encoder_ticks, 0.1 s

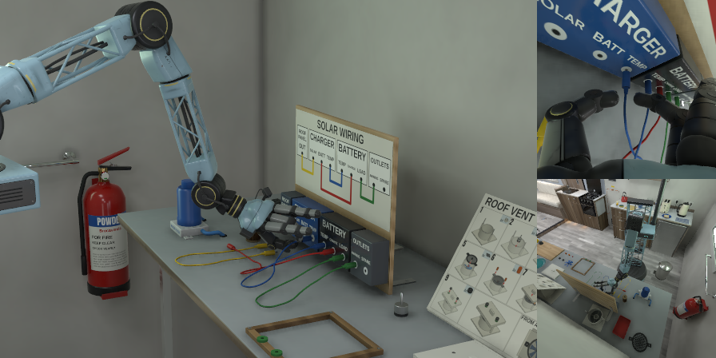R joints -5 64 -8 102 49 -45 35, 858 -171 58, 64 -58 -50, -17 -75 65, 22, tips 0 -24 158, 30 120 161, 0 21 160, -30 123 159. Torso joints 660. Camera -490 -1793 780, 59 77 -25, 79 -61 0
1987,2776,1960,3212,2603,1532,2449,22,0,-24,158,30,120,161,0,21,160,-30,123,159,660

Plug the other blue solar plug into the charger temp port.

1988,2778,1961,3216,2591,1520,2461,22,0,-25,158,30,123,158,0,21,160,-30,125,157,660
